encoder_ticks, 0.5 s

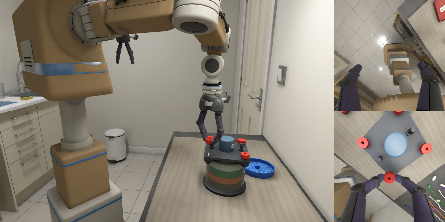R joints 101 81 -117 113 -74 -4 -141, 271 -482 204, 0 1 -100, -15 -99 -1, 20, tips 0 -18 146, 0 19 147. L joints 128 13 -96 105 -83 36 -88, 326 117 444, 0 0 -100, 0 -100 0, 126, tips 0 75 146, 0 -74 147. Torso joints 670. Base. Camera -256 -869 467, 64 72 -25, 75 -67 -2
3199,2968,722,3329,1201,2004,447,20,0,-18,146,0,19,147,3506,2197,953,3242,1108,2463,1050,126,0,75,146,0,-74,147,670,0,0,2048

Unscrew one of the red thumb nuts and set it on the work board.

3195,2779,758,3219,1189,2064,1188,6,0,-16,146,0,17,146,3508,2197,953,3242,1109,2464,1050,126,0,75,146,0,-74,147,670,0,0,2048
